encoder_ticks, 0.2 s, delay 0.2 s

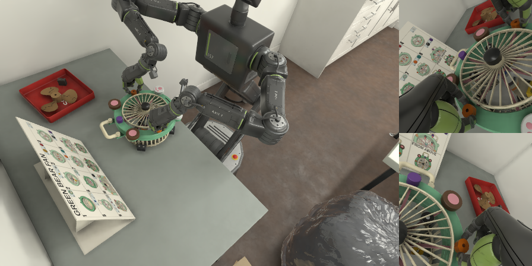R joints 109 39 -109 123 67 -95 120, 445 -176 132, -1 -1 -100, 80 -60 0, 10, tips 11 28 124, 16 63 125, 6 44 70, -10 40 62, -21 39 56. L joints 87 38 -84 107 73 -61 28, 494 50 134, 0 0 -100, -72 70 0, 7, tips 16 -32 125, 15 -67 125, 6 -43 71, -10 -40 63, -21 -39 57. Torso joints 360. Base. Camera 921 537 962, -50 -35 -79, -68 72 12
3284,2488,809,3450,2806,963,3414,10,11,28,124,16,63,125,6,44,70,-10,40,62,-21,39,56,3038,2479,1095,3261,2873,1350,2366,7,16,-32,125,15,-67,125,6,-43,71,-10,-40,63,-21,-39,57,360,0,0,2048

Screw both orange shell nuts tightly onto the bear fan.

3301,2584,795,3498,2742,1125,3160,14,12,26,124,16,66,125,6,44,72,-10,40,63,-22,39,57,3049,2439,1080,3314,2712,1213,2726,13,16,-29,125,15,-70,125,6,-43,73,-10,-40,65,-21,-39,59,359,0,0,2048
